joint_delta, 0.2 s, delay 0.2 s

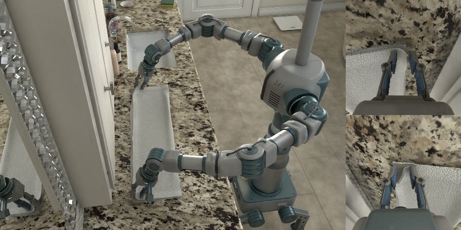R joints 103 45 -109 75 -94 60 -55, 670 -344 36, 38 -3 -93, -93 4 -38, 27. L joints 100 36 -108 58 -85 59 -70, 719 322 40, 38 -3 -92, 92 -4 38, 27. Torso joints 319. Base. Camera 677 1102 1210, -9 -71 -70, -99 13 0

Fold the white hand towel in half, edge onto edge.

R545486508457542545454500 L546511514507510553489500
